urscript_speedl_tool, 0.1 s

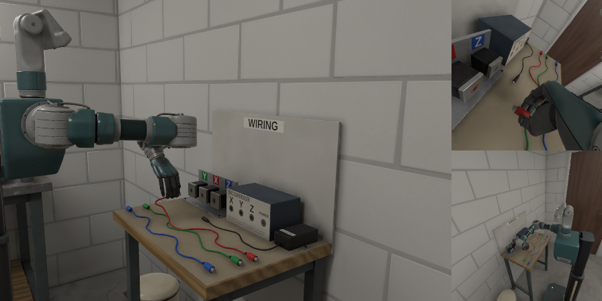R -191 380 1316, 12 99 8, 58 -1 -81, 11, tips 16 34 124, 21 60 125, 4 60 125, -13 55 123, -28 56 109. Base. Camera 459, 0 16 99, 100 -1 0

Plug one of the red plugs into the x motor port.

speedl(in_tool([0.000, 0.000, 0.000, 0.00, 0.00, 0.00]), a=5)
rq_move(255)
set_thumb([0.000, 0.000, 0.000])
set_index([0.000, 0.000, 0.000])
set_middle([0.000, 0.000, 0.000])
set_ring([0.000, 0.000, 0.000])
set_little([0.000, 0.000, 0.000])
set_base([0.000, 0.000, 0.00])
